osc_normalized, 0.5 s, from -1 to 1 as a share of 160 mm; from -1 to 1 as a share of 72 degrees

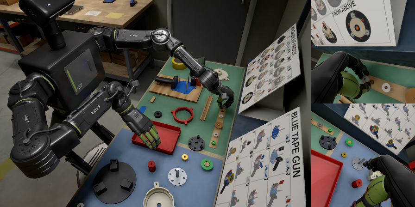R 444 -119 151, 0 0 -100, 98 -18 0, 96, tips 15 -12 123, 21 106 124, 4 106 125, -13 107 122, -28 104 102. L 694 255 45, 1 0 -100, -71 -70 0, 13, tips 15 -32 124, 24 -61 125, 6 -61 125, -10 -41 61, -21 -40 55. Base. Camera 713 -524 799, -33 63 -70, 92 40 -7

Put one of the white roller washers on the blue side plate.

[0.000, 0.000, 0.000, 0.000, 0.000, 0.000, -1.00, 0.000, 0.000, 0.000, 0.000, 0.000, 0.000, 0.000, 0.000, 0.000, 0.000, 0.000, 0.000, 0.000, 0.000, 0.000, 0.001, -0.004, 0.016, 0.000, 0.000, 0.000, 1.00, -0.004, -0.013, 0.001, 0.000, 0.000, 0.000, 0.000, 0.000, 0.000, 0.000, -0.006, -0.009, 0.000, 0.000, 0.000, 0.000, 0.000, 0.000]
